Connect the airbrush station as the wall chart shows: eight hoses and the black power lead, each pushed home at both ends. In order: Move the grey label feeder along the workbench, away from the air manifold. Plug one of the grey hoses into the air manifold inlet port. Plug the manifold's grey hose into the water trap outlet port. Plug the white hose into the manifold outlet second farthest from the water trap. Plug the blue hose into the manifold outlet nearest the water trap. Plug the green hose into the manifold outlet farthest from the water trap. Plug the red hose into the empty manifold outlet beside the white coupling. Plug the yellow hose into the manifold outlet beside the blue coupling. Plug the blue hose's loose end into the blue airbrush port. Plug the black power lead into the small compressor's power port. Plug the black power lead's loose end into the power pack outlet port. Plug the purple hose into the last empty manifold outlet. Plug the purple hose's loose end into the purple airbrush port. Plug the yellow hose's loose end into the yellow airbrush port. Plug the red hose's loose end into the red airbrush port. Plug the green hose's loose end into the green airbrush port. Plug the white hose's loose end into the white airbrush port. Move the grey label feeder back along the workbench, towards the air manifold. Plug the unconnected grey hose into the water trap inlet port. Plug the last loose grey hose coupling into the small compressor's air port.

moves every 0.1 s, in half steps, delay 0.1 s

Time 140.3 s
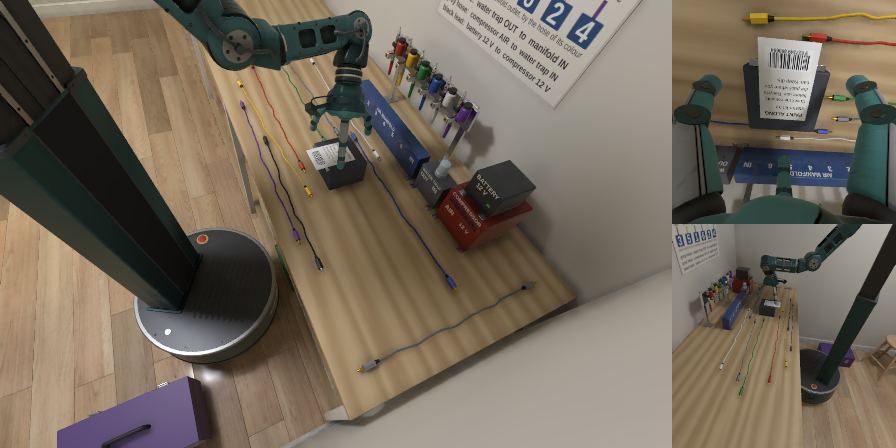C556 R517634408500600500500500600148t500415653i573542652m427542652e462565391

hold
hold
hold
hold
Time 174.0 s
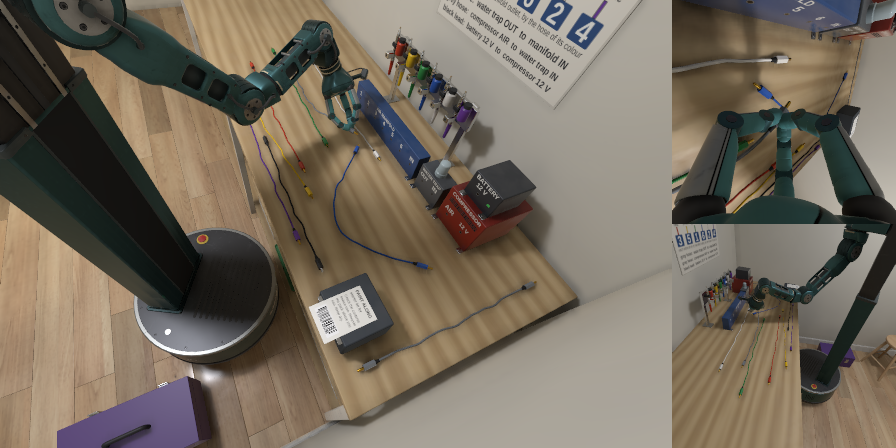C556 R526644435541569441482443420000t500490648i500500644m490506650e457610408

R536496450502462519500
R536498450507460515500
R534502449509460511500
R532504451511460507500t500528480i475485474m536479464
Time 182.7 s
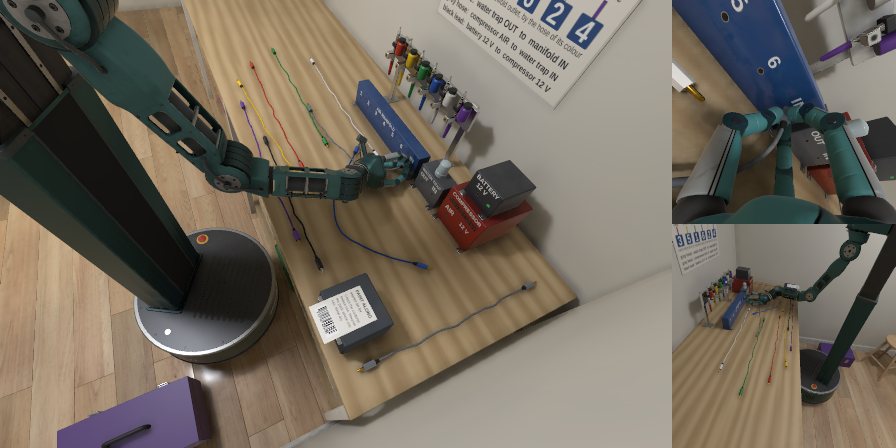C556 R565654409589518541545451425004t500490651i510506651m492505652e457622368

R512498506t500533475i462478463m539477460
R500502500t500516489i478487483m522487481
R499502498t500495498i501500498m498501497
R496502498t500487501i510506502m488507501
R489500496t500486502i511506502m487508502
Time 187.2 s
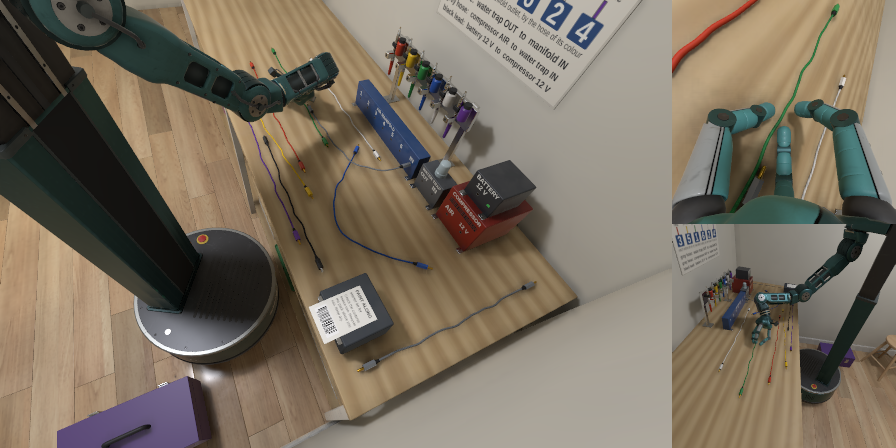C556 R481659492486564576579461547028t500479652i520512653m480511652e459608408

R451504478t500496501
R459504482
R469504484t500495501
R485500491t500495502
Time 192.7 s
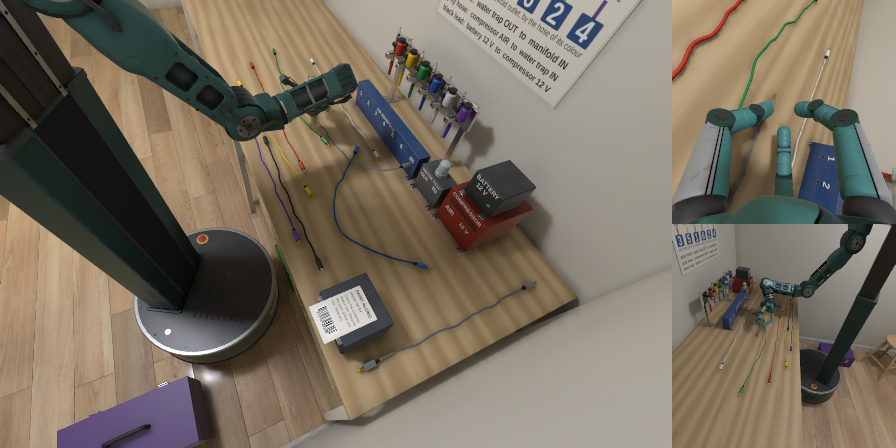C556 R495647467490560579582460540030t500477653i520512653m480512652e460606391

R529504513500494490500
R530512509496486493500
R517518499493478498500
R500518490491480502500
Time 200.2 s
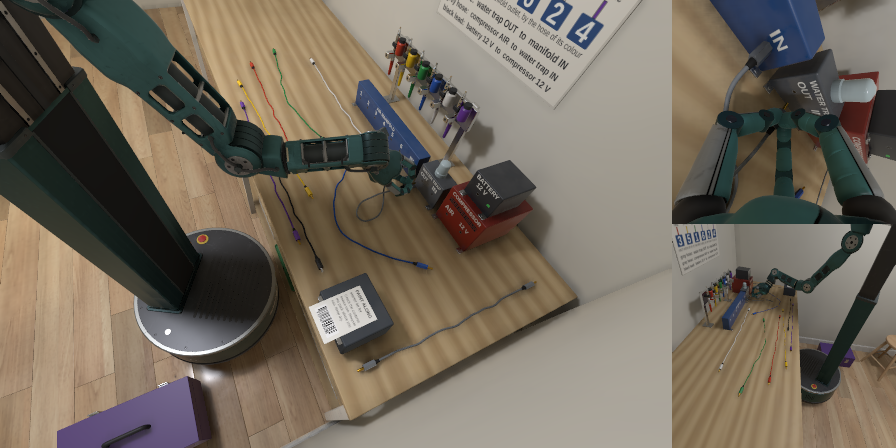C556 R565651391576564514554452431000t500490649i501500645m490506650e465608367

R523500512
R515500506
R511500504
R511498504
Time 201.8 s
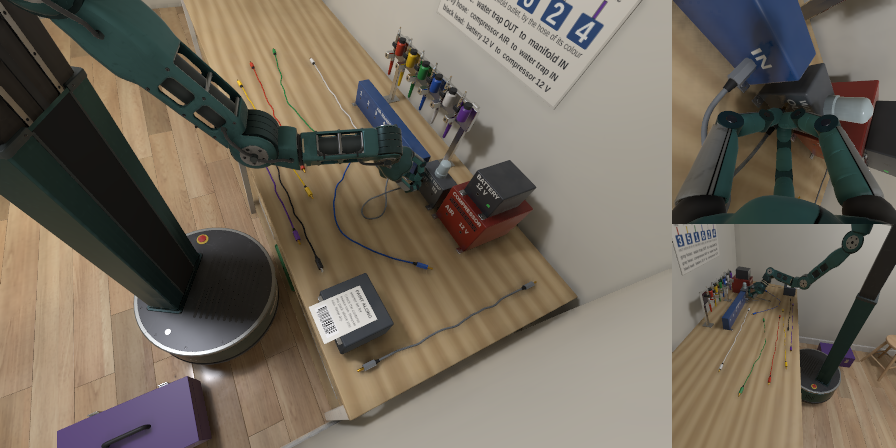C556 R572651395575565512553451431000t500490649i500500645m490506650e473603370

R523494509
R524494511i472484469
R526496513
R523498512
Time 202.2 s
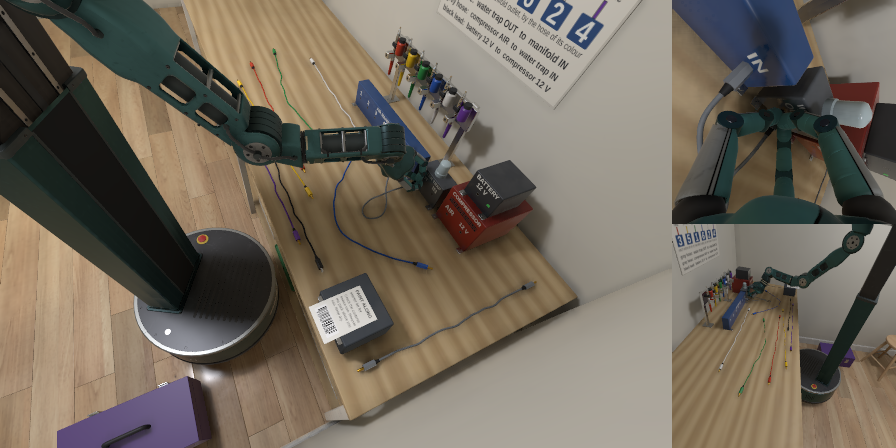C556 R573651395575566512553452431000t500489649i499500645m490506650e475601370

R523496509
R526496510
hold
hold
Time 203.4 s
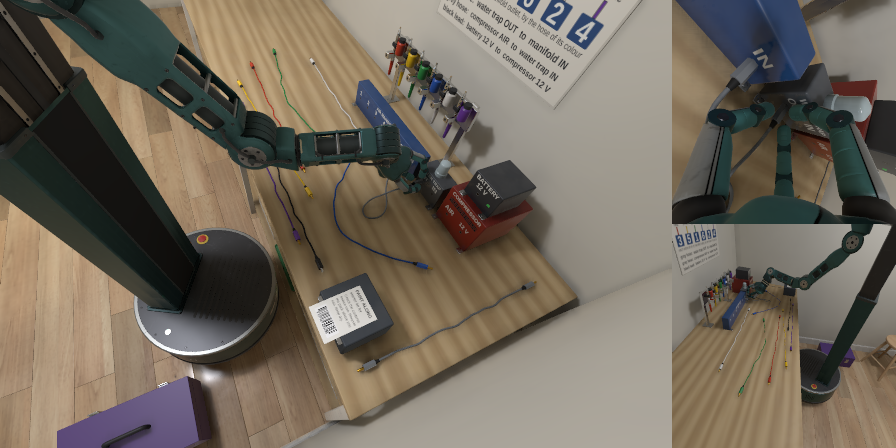C556 R570650394576564512553451431027t500478652i518510651m481511653e471604370

R450460476501500502500i509505502
R441442478500502503500i496498500
R436436498492520512500i492495499
R434444523485540523500i492495498
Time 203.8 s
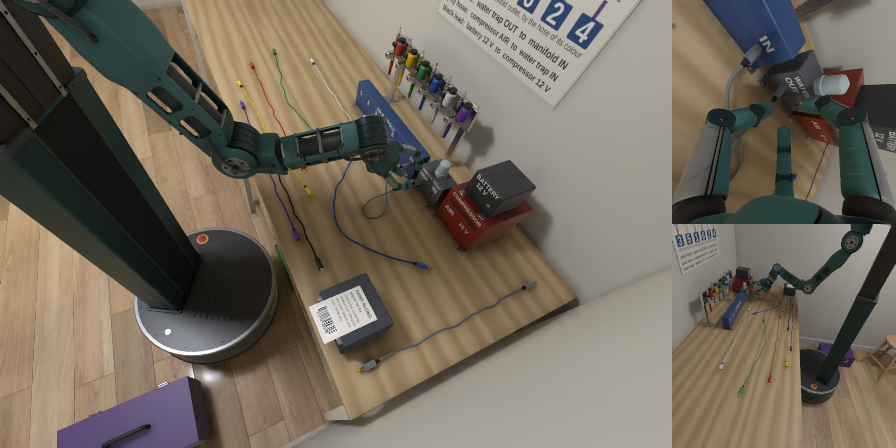C556 R560641390575566511552452430035t500477653i527515654m480512652e463609367

R437458543483556524500i495497499
R442472550485564520500
R446482554487568513500
R451488558491568508500
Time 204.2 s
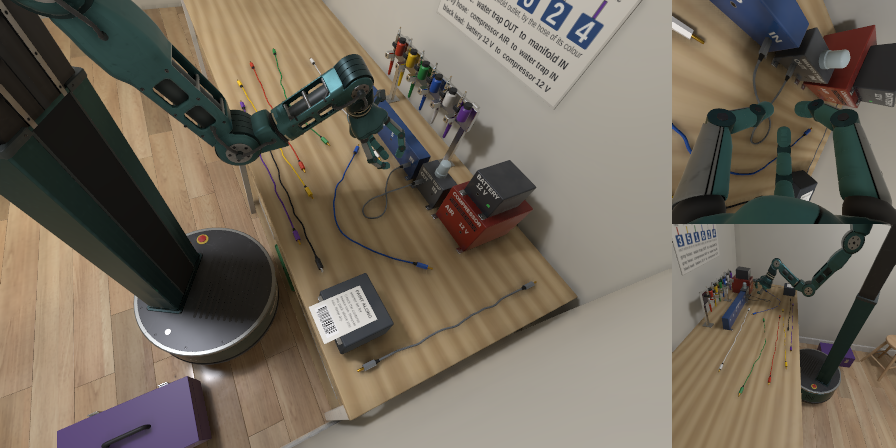C556 R547633397560576475529450418030t500477653i520512653m480512652e460610377

R463500569493568498500
R476508581494568489500
R493520593499566480500
R507530600504560473500
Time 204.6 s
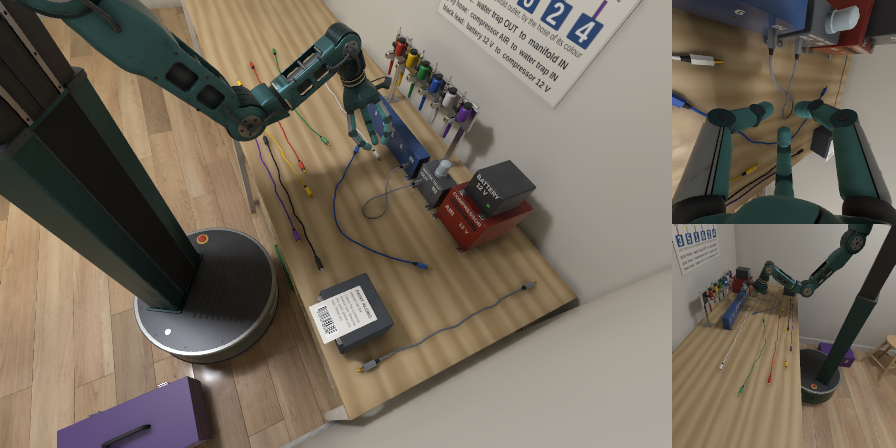C556 R539633411543572445486445417030t500477653i520512653m480512652e461606391

R517540597510548471500
R521544589513534471500
R517550569512520477500
R509554549512510483500
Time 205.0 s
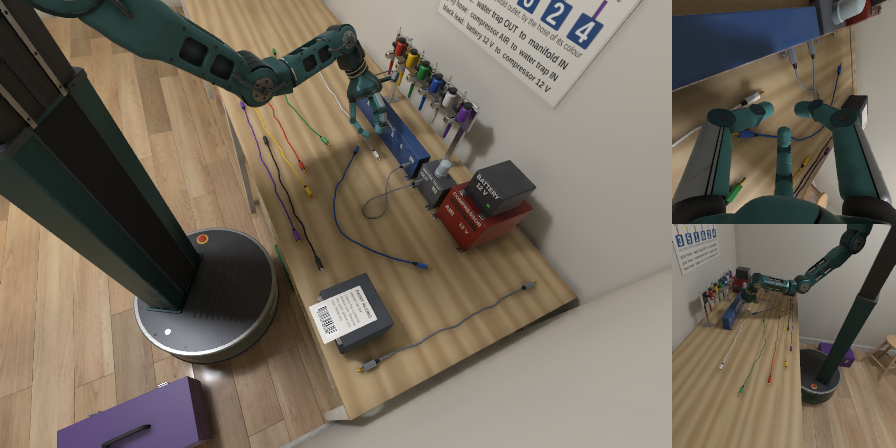C556 R543641431537568436450457425030t500477653i520512653m480512652e465595407

R504550527
R502540512505500496500
R500524503
R500510500
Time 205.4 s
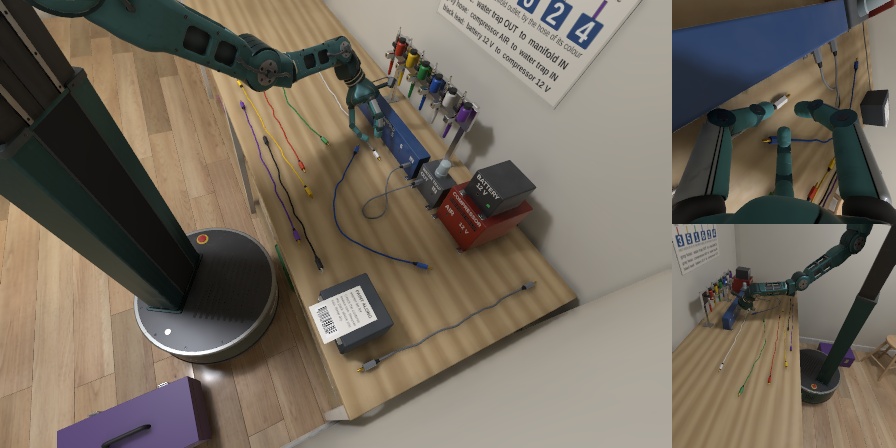C556 R543651436539568438445463425030t500477653i520512653m480512652e466590412

hold
hold
hold
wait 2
R506514482t500502499i497498499m502499499
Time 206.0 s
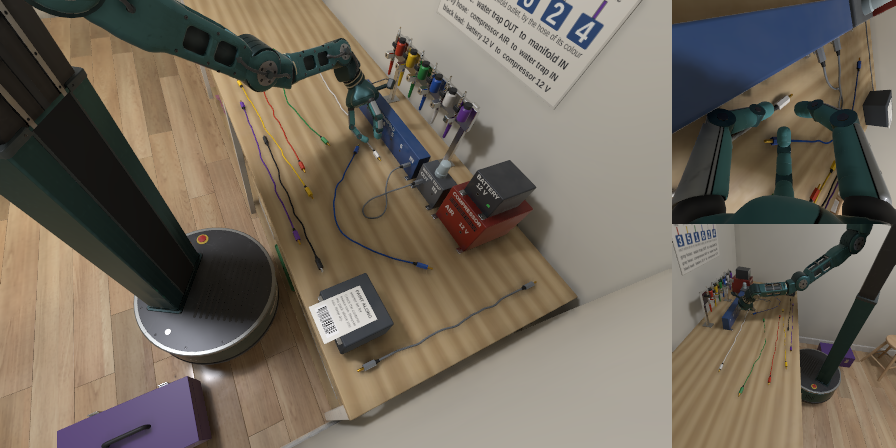C556 R543651436539568438445463425030t500477653i520512653m480512652e466590412

R513530469t500509496i488493494m511494495
R515536462t500502499i497498499m503498499
R516530469502502499500t500508497i490494495m510494495
R511522478t500497502i505503503m496502503
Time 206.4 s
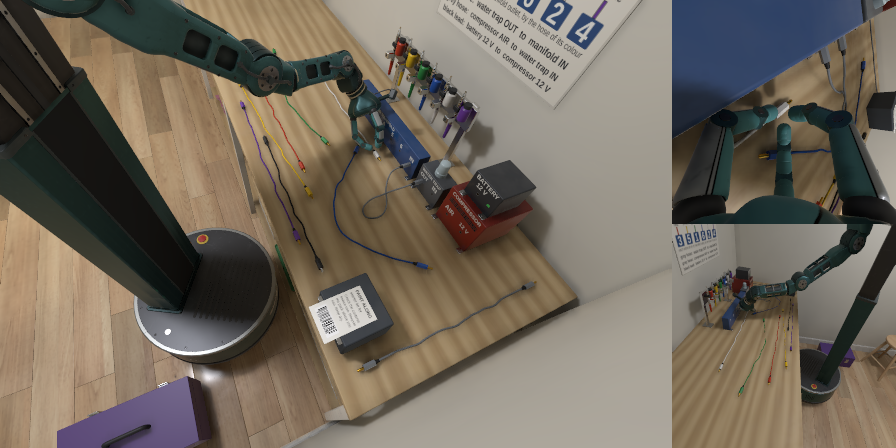C556 R546657430539568438445463425017t500482650i513508650m486508650e468591410

R507512489t500502500i497498499m503498499
R502510496t500497502i505503503m495503503
R502508499t500504499i495497498m505497498
R500506500t500510495i487493493m513493493
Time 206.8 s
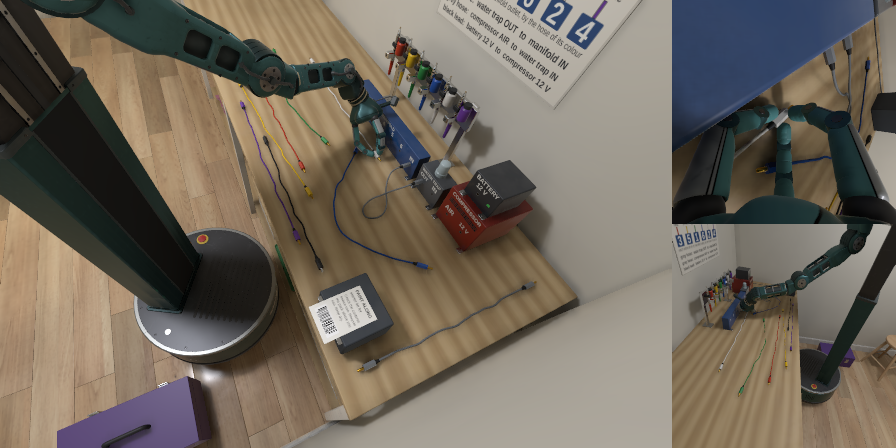C556 R547659428539568438445464425016t500484651i513508651m486508651e469590409

Rt500510495i486492492m514492492
Rt500507497i493496496m510494495
Rt500509496i494496497m512493493
Rt500521488i481489486m525485481
Rt500532477i470482470m537479463
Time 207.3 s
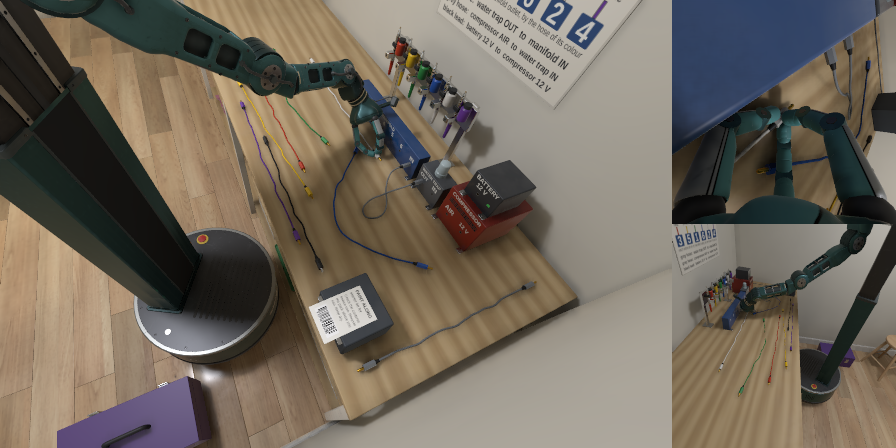C556 R547660428539568438445464425005t500486650i505503647m489506650e469590409

hold
Rt500529478i473484472m537479463
Rm537479462
hold
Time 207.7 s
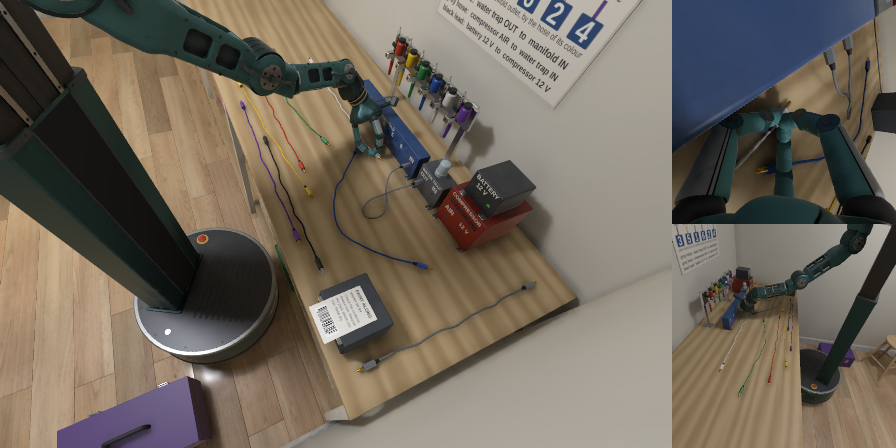C556 R547660428539568438444464425000t500490648i501500644m490506649e469590409

hold
R501486502498498501500
R498464504498496501500
R490450513497486505500t500527481i475486475m535480465
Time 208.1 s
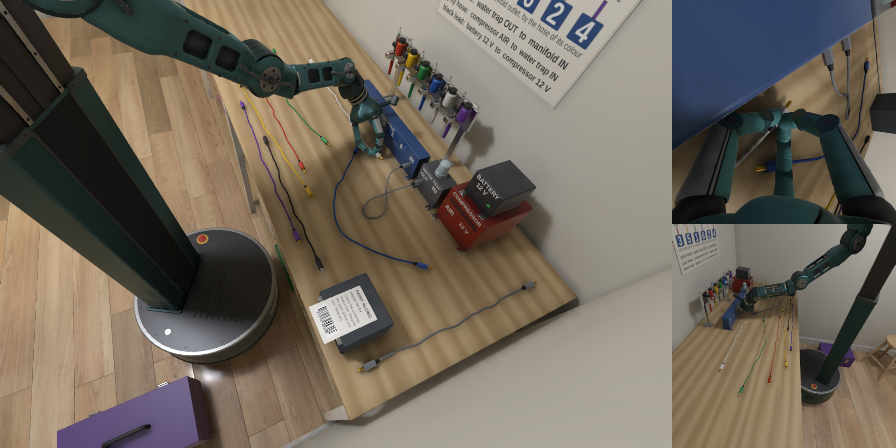C556 R547658428539568438445463425000t500490648i500500644m490506650e469591409

R476450522495476509500t500522486i480489482m531482473
R470466532494466512500t500524484i478487479m533481470
R468486539493460513500t500527480i475486474m536479464
R469498541493456513500t500529478i473485471m537479461
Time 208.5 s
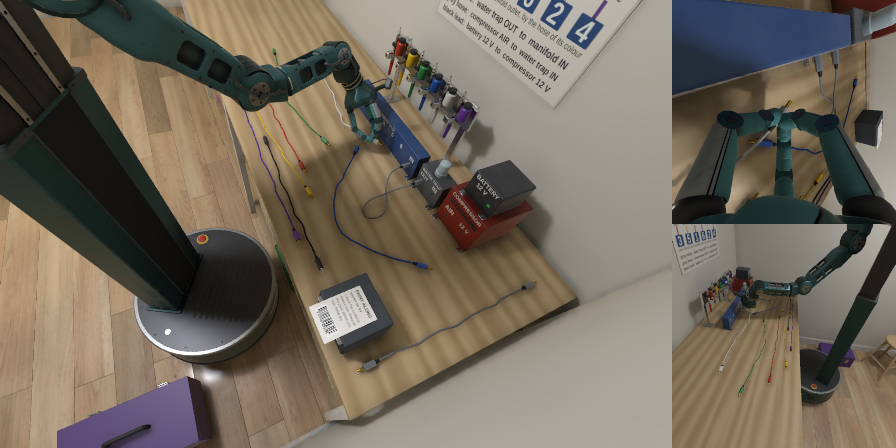C556 R542649434546569445464458417000t500490648i500500644m491505650e463597406

R469502541494456512500t500526482i476486476m534480466
R469502538498456510500t500529478i474485471m537479461
R469502538499456508500
R471502537501454504500
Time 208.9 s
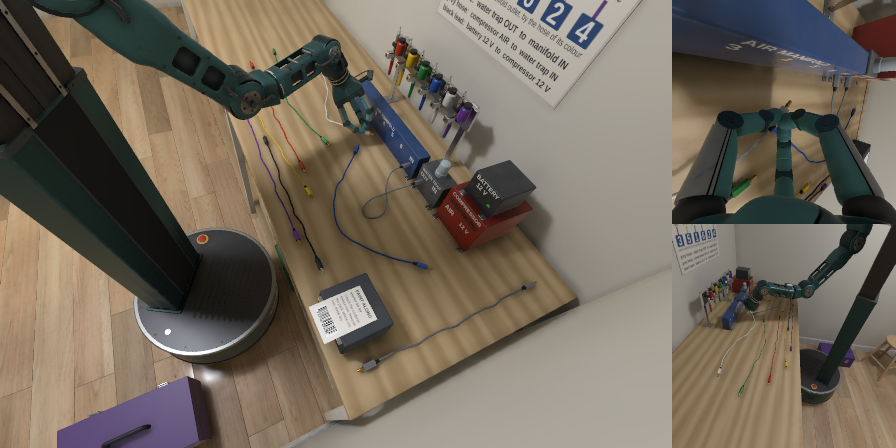C556 R536650443557572459495453412000t500490648i500500644m491505650e458602403

R472502536503454503500
R474502534501454502500t500527480i475486474m535480464
R474502534503454500500t500522485i480489481m531482472
R474502534504456499500t500521487i482489484m529483475
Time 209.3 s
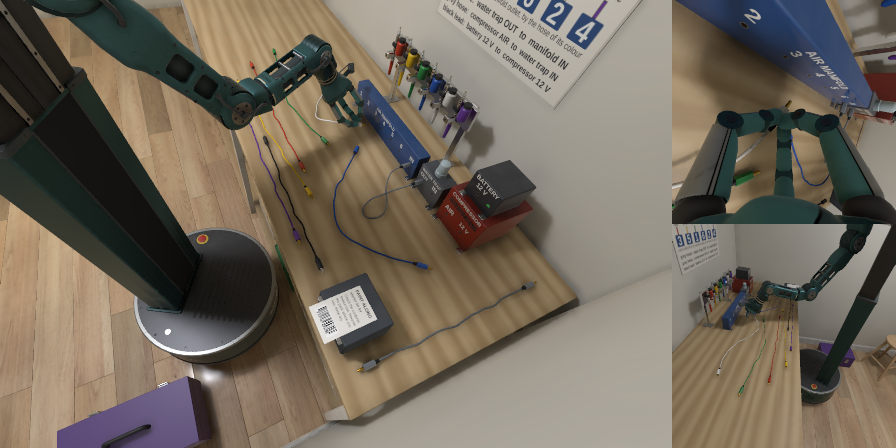C556 R530650451566573481526454415000t500490648i500500644m490505650e453606400

R474502534506456498500t500521486i481489483m529483474
R477502535507456496500t500525483i478487478m533481469
R484502534509458495500t500520487i482490484m528484476
R499502537509464495500
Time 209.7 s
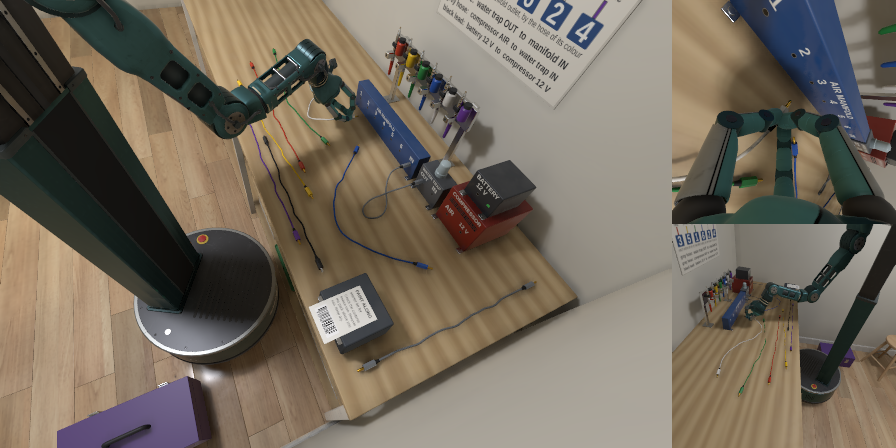C556 R525650459569572506551457425000t500490648i500500645m491505650e450609395

R515502537506472495500
R527502533505482496500
R529502523
R520500512
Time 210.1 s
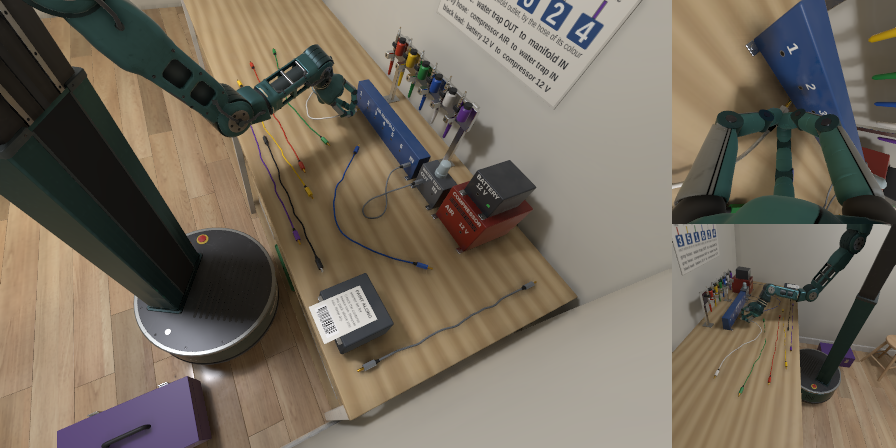C556 R529651467569569521562458434000t500490649i500500645m490505650e452608396

R507500502500498500500
hold
hold
hold
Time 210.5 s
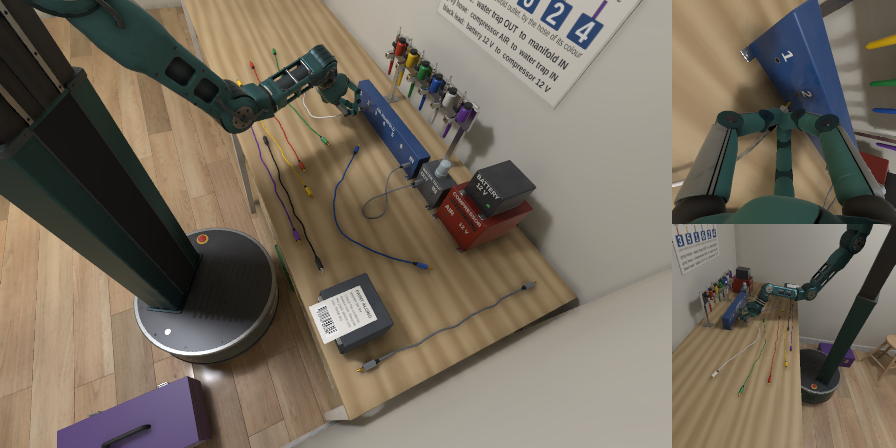C556 R530651468569569522563458434000t500490649i500500645m490505650e454607397

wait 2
R505498503498508504500
R513498507498516507500
R515498509499512506500
R512500506
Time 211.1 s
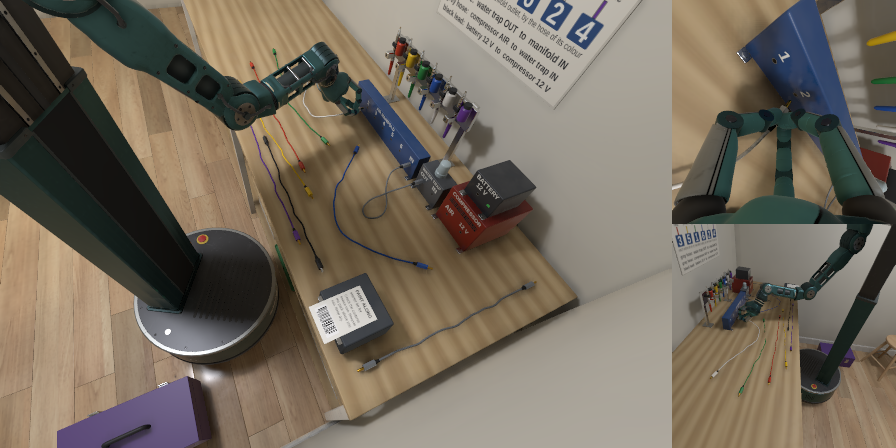C556 R531651468568571518560459431000t500490649i500500645m490505650e456605400

R511500504
R511498504
R511500504
R509500505
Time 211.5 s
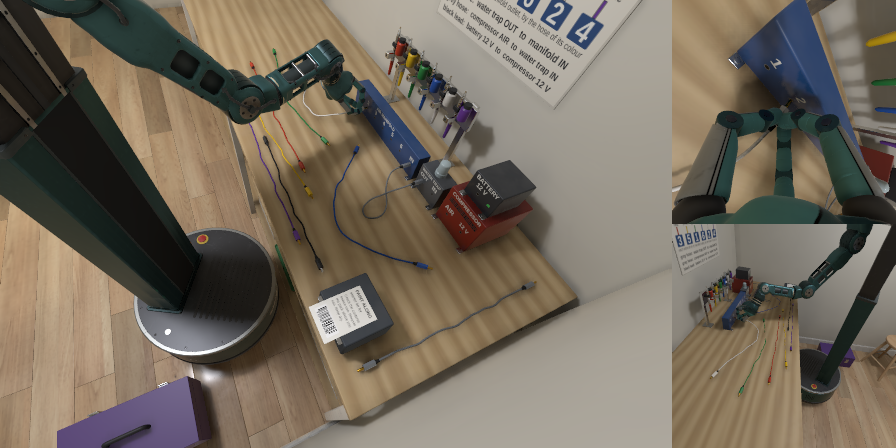C556 R534651469568572516559460430000t500490649i500500645m490505650e458603401

R508500504
R508498504t500522486i481489482m530483474
Rt500525483i477487478m533481469
Rt500528480i474485473m536479463
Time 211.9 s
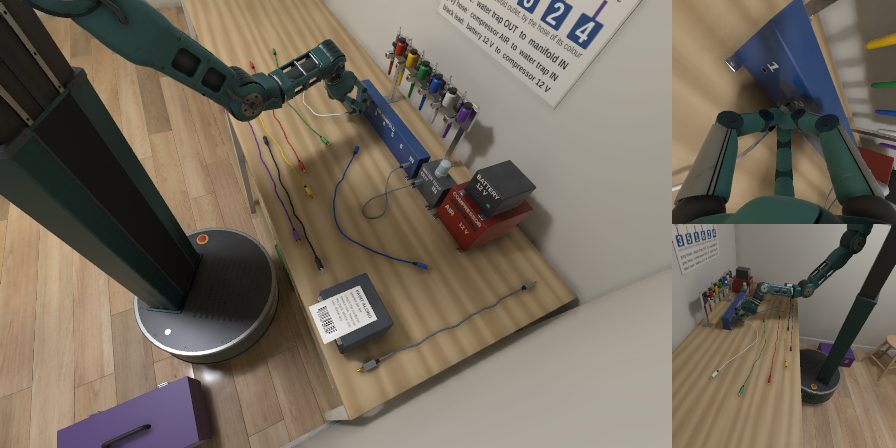C556 R535651470568572516559460430000t500490649i500500645m490506650e459602402

Rt500530478i473484470m538478460
hold
R505498503
R511496504
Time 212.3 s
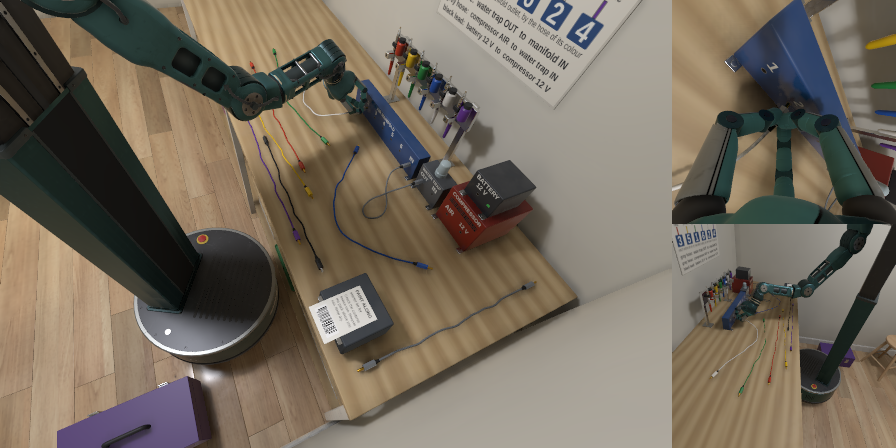C556 R535651470568572516559460430000t500490649i500500644m490505650e459602402

R516496507
R520494509
R520494509i473485471
R523494509500500497500
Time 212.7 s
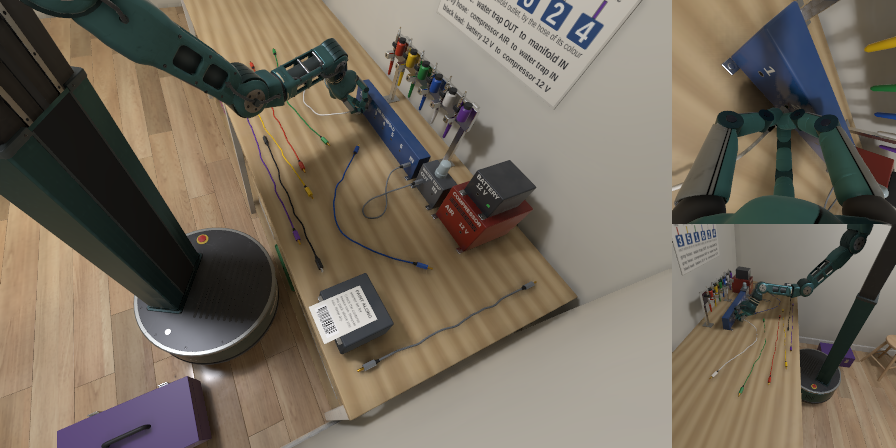C556 R536651471567572516560460430000t500490649i500500644m490506650e461600403

R524496511
R526496513
R526496513
R523496509
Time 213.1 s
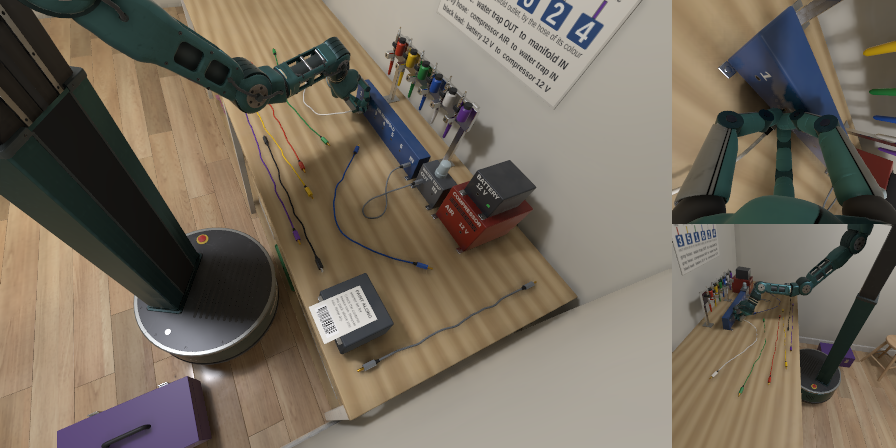C556 R538651471567573515560460430000t500489649i499499644m490506650e462598405

R525494508m538478460
hold
hold
hold
R512498506t500527481i478487477m535480465
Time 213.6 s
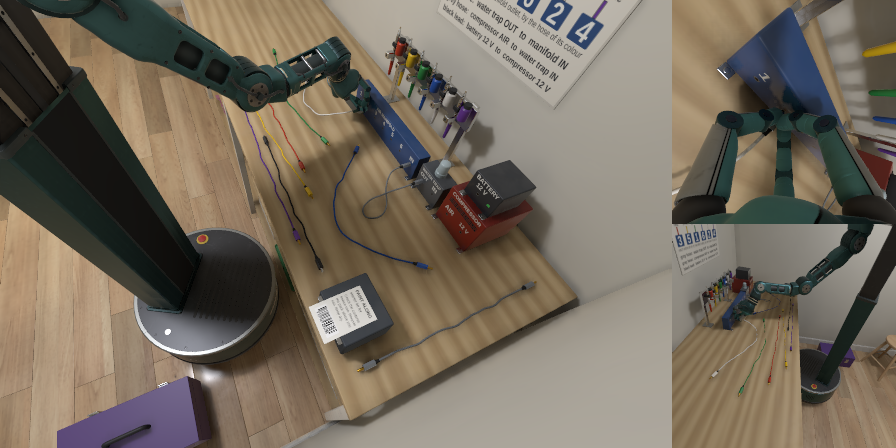C556 R538651472567573516560460431000t500489649i498499644m490506650e463598405

R504500502503500495500t500514492i492496493m521488484
R500502500507498487500t500497501i512507506m501500499
R497504497511494478500t500491503i519511508m492504502
R495504497513492474500t500491503i521512509
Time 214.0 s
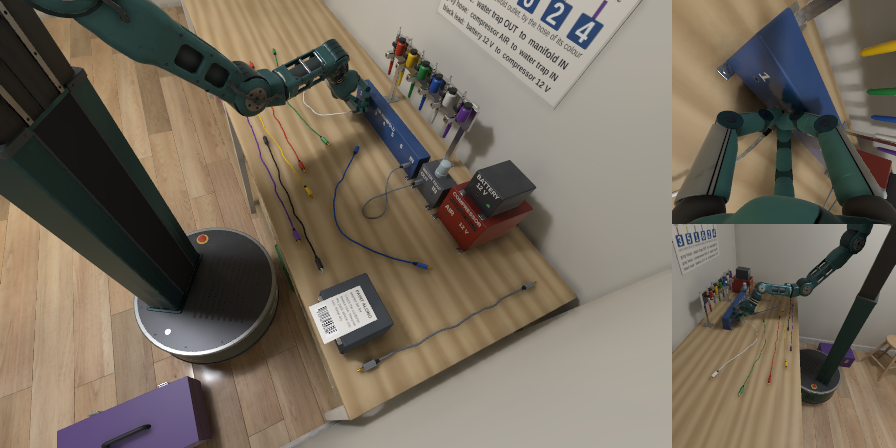C556 R538651471570569518558459430000t500489649i500500645m490506650e460601403

R495504497514492473500i522513508
R499504498516492472500t500497501i519511506m497502501
R497506497516492472500t500499501i516509505
R497506497516492472500i514508505
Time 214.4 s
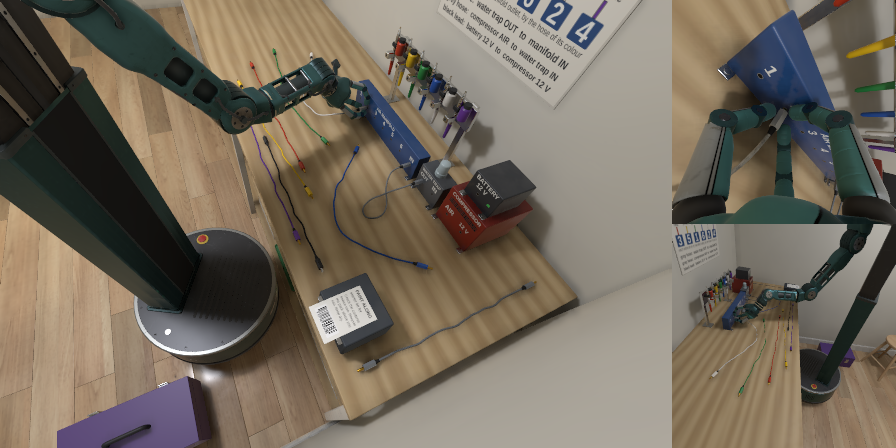C556 R536652471580554528555456429022t500480652i515509651m483510652e453608396

R495508497514490470500i512507504
R493510495513490471500
R492512494513492474500
R496508495509496485500i502501501
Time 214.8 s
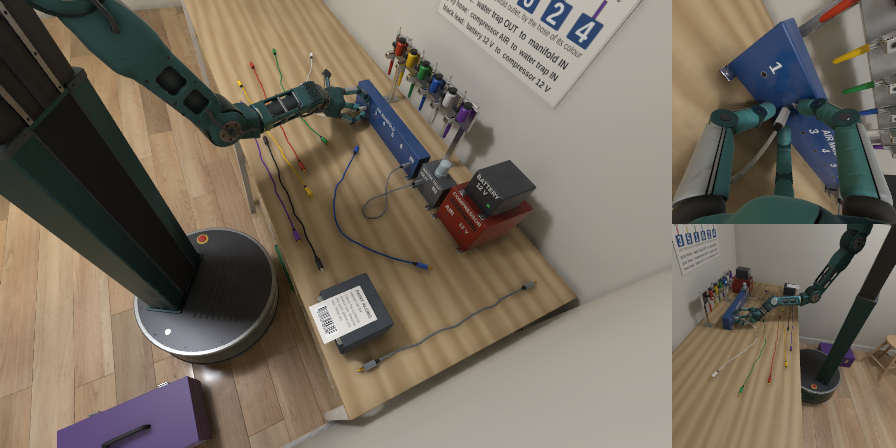C556 R535653470586533538550452428030t500479653i525515654m482510652e448612391

R497504497i494496499
R500500500502500499500i490494498
Rt500504499i492496497m502499500
Rt500506500i491495498m504498500
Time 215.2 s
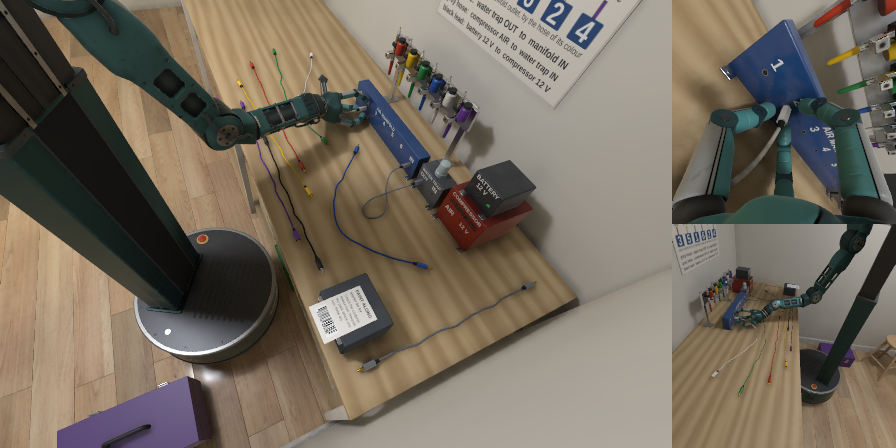C556 R535654470588526540548452426029t500479653i523513654m482510652e447613389

hold
Rt500505500i495497500m504498500
Rt500505500i495497500m504498500
Rt500505500i495497500m504498500
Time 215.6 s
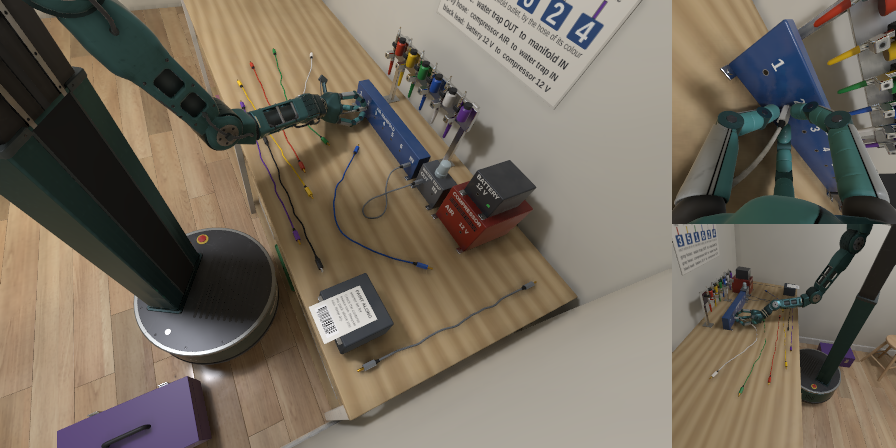C556 R535654470588526540548452426015t500485653i515509653m486508652e447613390

Rt500501500i495497500m504498500
Rt500502499i498499499m501499499
Rt500516491i481489487m519489487
Rt500530480i466480469m534480470
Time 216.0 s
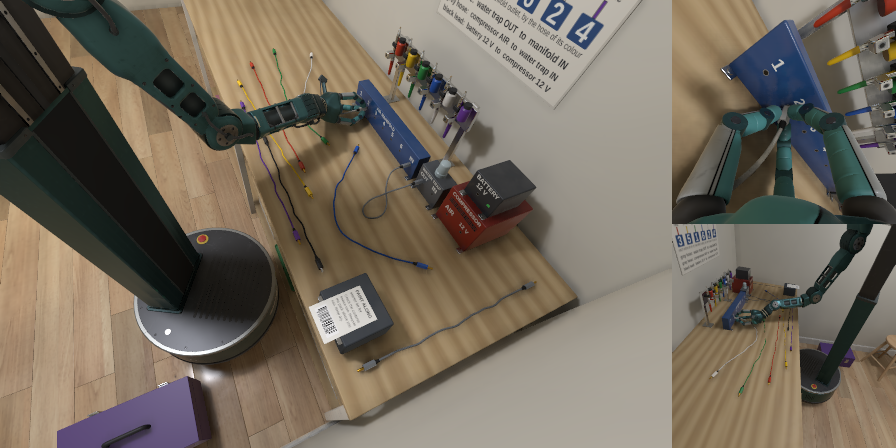C556 R535654470588526541548452426010t500488653i512507654m488507653e447613389

Rt500537470i458476454m541476455
R503500500499500498500i459476456m540477457
R506502501500500497500
R511502504502500496500t500535472
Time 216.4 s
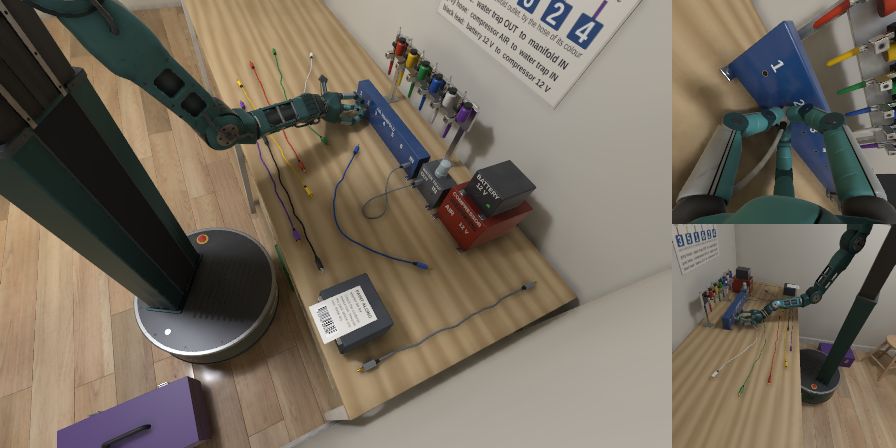C556 R535654470588525541548452427005t500491651i510506651m490506651e447613390

R518500506502500496500
R522498508
R526498510
R527498511502502499500
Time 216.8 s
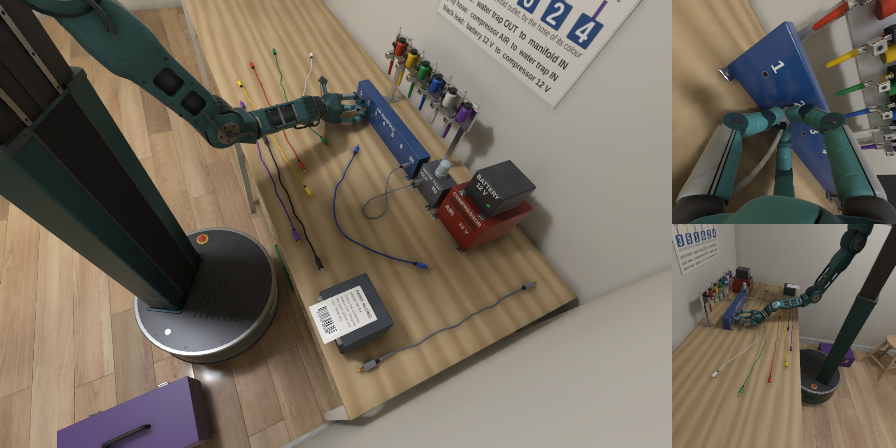C556 R535654470588523541547451427005t500491651i510506651m491505651e448612391

R526498510
hold
hold
R511498504t500528481i467481471m533481471
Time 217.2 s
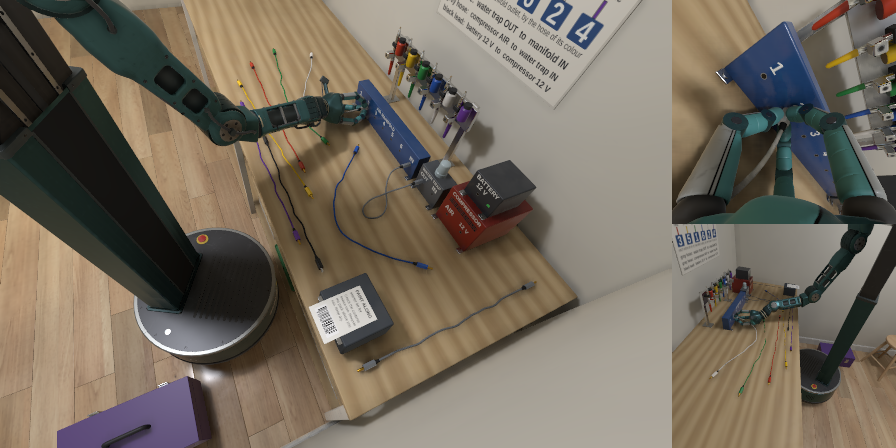C556 R536654471588522541547451426005t500491651i510506651m491505650e449611392

R500500500t500510495i487492493m513493493
R497500500t500499500i500500501m500500501
R496500498i501500500m499500500
R492500496t500499499i501500499m499501499
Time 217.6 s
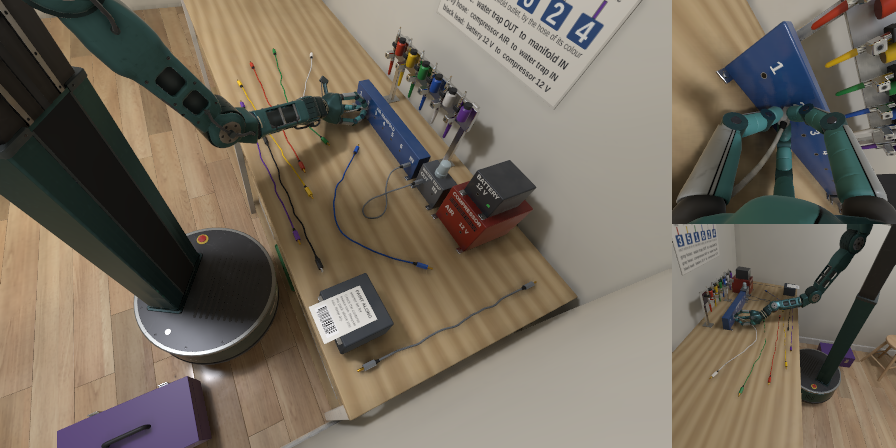C556 R536654471589522541546451426007t500489652i511506652m490506652e448612391

R487498493t500499499i501501499m499501499
R471492490t500494499i504502499m496503499
R457482486500498500500t500489500i508505500m492505500
R447464479i507504501m493504501
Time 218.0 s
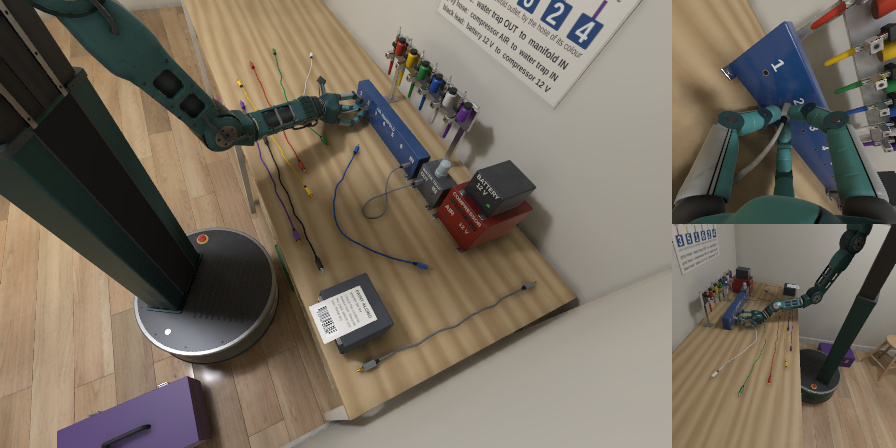C556 R533654469589522541546451426013t500486651i513508651m487507651e445614388

R449446472498498501500t500495501
R471438452487494506500m498501501
R502444429472486510500
R528468405461474516500
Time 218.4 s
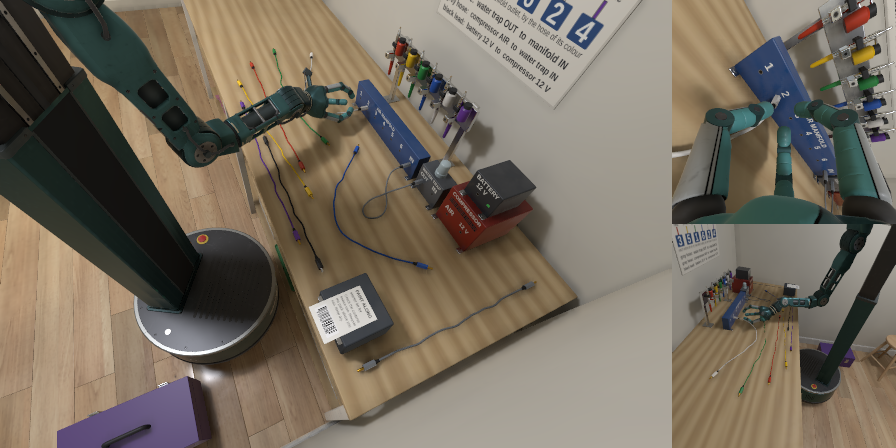C556 R523644463587526542549450429029t500476652i520511652m481511652e435618379

R542494393459462523500
R547506390466452525500
R547506392477446526500
R536510401489446524500
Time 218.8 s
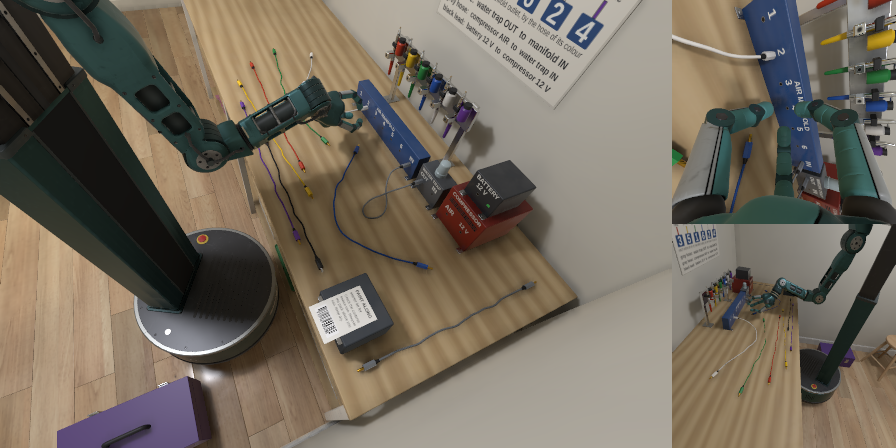C556 R530641442570549552571443459030t500477652i520512652m480511652e444616376

R523514414498450523500
R499526439501460520500
R480536462500472518500
R472538479497482515500
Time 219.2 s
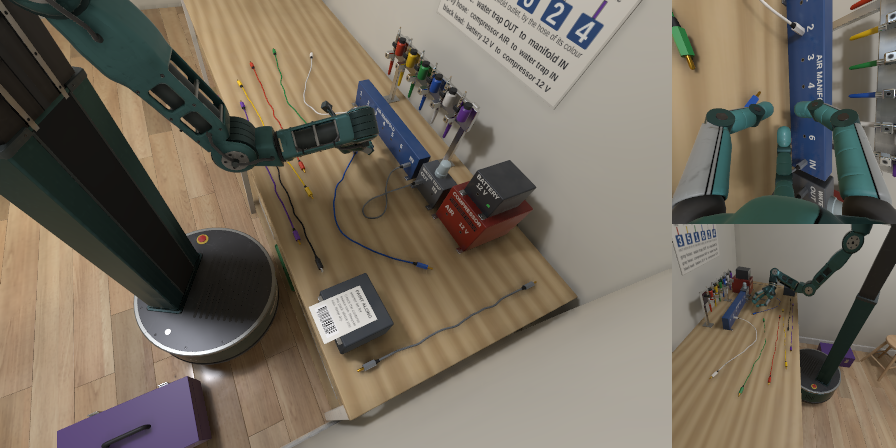C556 R533645425539560569588454490030t500477652i520512652m480511652e461610372

R478528489498488510500
R486516496
hold
R500500500498500501500
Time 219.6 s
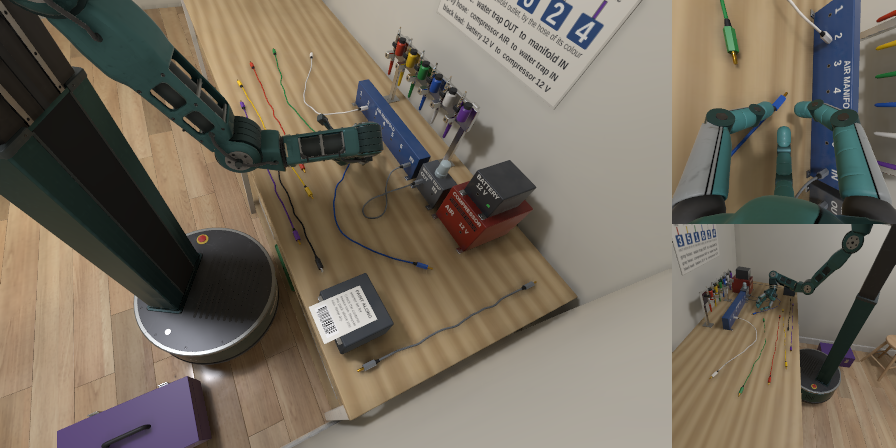C556 R528651422528564572592461499030t500477652i520512652m480511652e463609371

hold
hold
hold
R500500500
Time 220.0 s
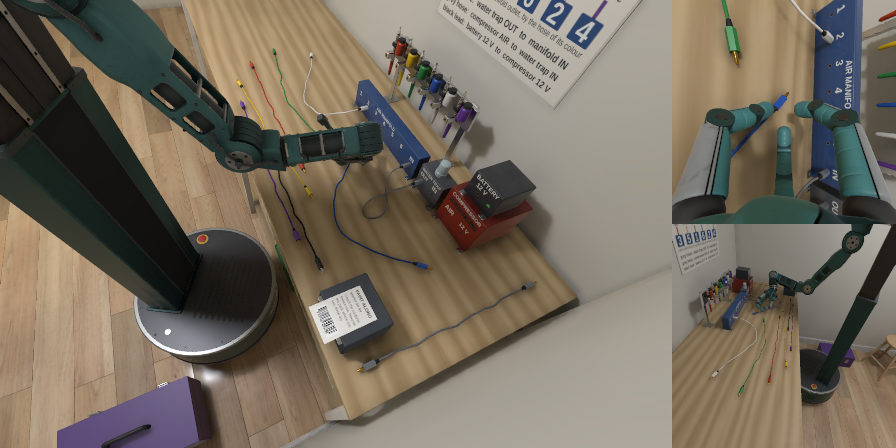C556 R528651422527564572592462499030t500477652i520512652m480511652e463609371

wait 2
R510516515500504500500t500502499i497498499m502499499
R518530529500506500500t500511496i486492494m514492494
R521532535500506500500t500503499i497498499m503498499
R517528530t500511496i487492493m513492493
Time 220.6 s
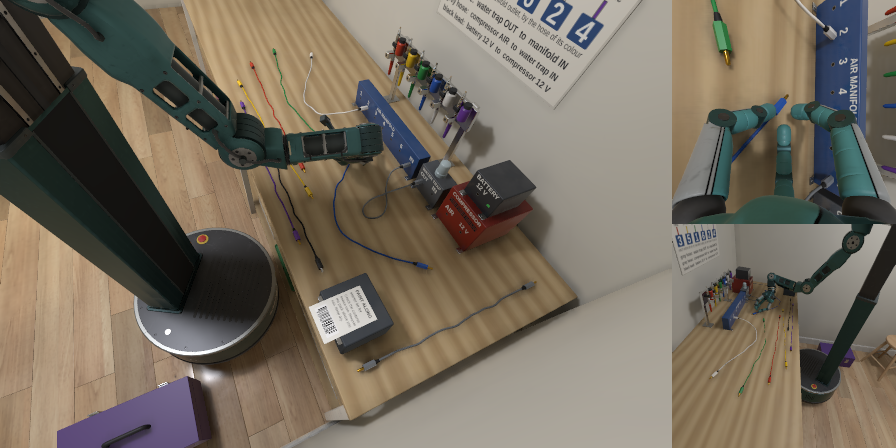C556 R531655426529564571592462497015t500483650i513507649m487508649e465608373

R509520521500502500500t500496502i506503503m494503503
R504512512t500497503i505503504m495503504
R502508506t500496502i504503503m495503503
R501508502t500505498i493496497m507496497
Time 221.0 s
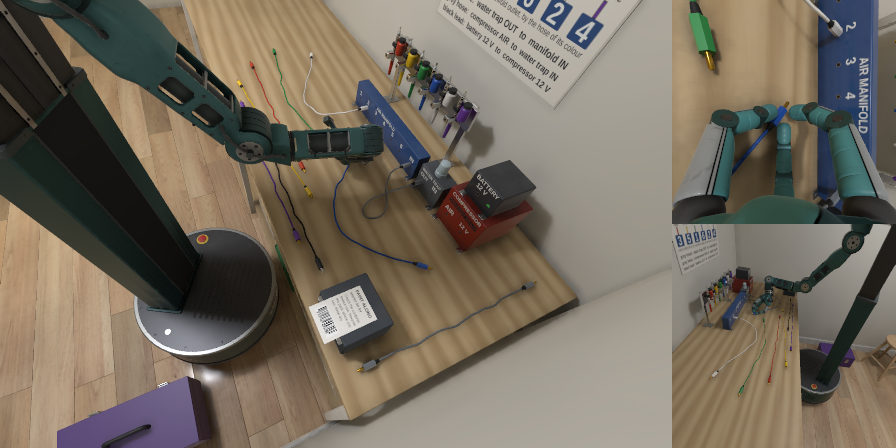C556 R532659430530564571592462496019t500482652i515509652m485509652e467606375

R502508499t500499501i501501501m499501501
Rt500497502
Rt500495503m495503503
Ri499499500m497502501
